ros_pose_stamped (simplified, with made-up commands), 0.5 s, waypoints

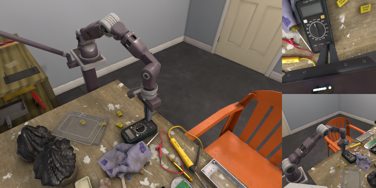R 630 69 59, 0 1 -100, -100 0 0, 8. Camera 1057 -253 683, -62 41 -67, 55 83 0
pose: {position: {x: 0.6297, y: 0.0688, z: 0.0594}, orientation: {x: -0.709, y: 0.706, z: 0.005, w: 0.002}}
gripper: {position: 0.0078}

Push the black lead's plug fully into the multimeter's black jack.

pose: {position: {x: 0.6301, y: 0.0690, z: 0.0494}, orientation: {x: -0.709, y: 0.706, z: 0.004, w: 0.002}}
gripper: {position: 0.0000}
